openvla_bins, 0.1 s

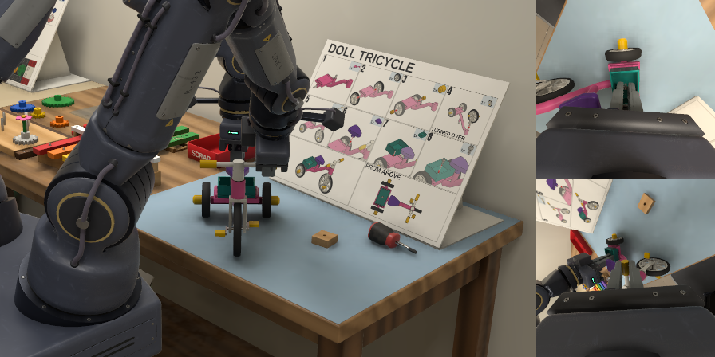R 1 -22 1348, -5 48 87, 1 87 -48, 11. L -55 4 1520, -3 93 36, 11 -35 93, 8. Base. Camera 618, 3 -93 -36

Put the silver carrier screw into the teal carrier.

128 128 128 128 128 128 0 128 129 128 128 128 128 0 128 128 128
